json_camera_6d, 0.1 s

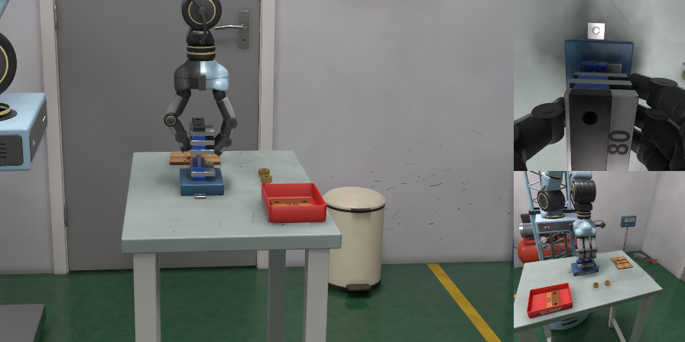R -116 -63 1811, -1 96 27, 100 -2 9, 44, tips 0 -35 176, 30 32 178, 0 33 178, -30 33 178. Camera 533, 1 -96 -27
{"arm": {"position": [-0.116, -0.063, 1.811], "rotation": [-0.092, -0.271, 0.958, 0.996, -0.016, 0.091], "gripper": 0.044, "thumb": [0.000, -0.035, 0.176], "index": [0.030, 0.032, 0.178], "middle": [0.000, 0.033, 0.178], "ring": [-0.030, 0.033, 0.178]}}

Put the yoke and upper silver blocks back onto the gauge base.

{"arm": {"position": [-0.116, -0.061, 1.812], "rotation": [-0.092, -0.271, 0.958, 0.996, -0.015, 0.091], "gripper": 0.029, "thumb": [0.000, -0.011, 0.168], "index": [0.030, 0.020, 0.175], "middle": [0.000, 0.020, 0.175], "ring": [-0.030, 0.019, 0.175]}}
